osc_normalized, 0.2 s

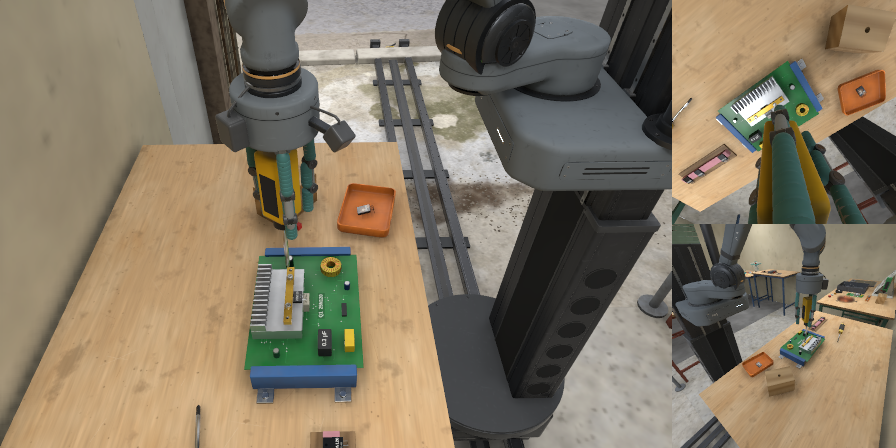R 478 224 196, -1 -2 -100, 16 -99 1, 51. Base. Camera 418 735 657, -1 -73 -69, -100 2 0

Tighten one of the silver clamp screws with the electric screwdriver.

[-0.004, 0.005, -0.017, 0.000, 0.000, 0.000, 0.34, 0.000, 0.000, 0.000]
